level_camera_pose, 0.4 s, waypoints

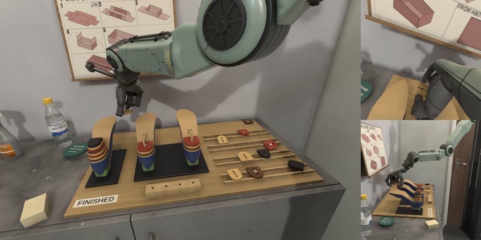R -231 257 625, -28 96 -1, 9 4 100, 24, tips 22 26 129, 23 85 131, 8 54 77, -14 51 68. Base. Camera 423, -2 43 90, 100 5 0
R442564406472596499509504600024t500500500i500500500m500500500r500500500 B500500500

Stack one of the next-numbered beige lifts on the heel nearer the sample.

R452562391477596514557502582009t500508498i501490496m500500499r500501499
